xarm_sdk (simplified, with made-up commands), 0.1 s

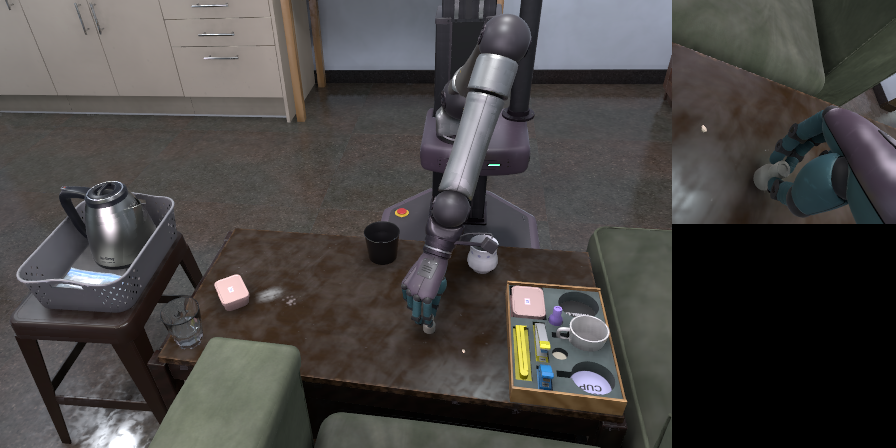R 612 -44 42, 0 1 -100, 91 -42 0, 10, tips 15 35 124, 24 61 126, 6 60 125, -10 40 64, -21 39 57. Base. Camera 1445 7 908, -78 -22 -59, -21 97 -9
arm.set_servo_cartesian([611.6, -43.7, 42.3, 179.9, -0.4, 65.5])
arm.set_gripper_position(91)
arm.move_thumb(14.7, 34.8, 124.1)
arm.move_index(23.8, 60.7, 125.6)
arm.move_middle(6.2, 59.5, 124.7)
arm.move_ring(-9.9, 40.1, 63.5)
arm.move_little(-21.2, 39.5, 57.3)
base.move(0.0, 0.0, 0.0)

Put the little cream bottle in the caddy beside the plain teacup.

arm.set_servo_cartesian([611.9, -43.5, 43.0, 179.9, -0.4, 65.5])
arm.set_gripper_position(0)
arm.move_thumb(15.9, 42.2, 122.4)
arm.move_index(23.0, 56.0, 124.2)
arm.move_middle(6.2, 57.6, 123.7)
arm.move_ring(-9.9, 40.2, 61.5)
arm.move_little(-20.2, 39.5, 55.3)
base.move(0.0, -0.2, 0.0)
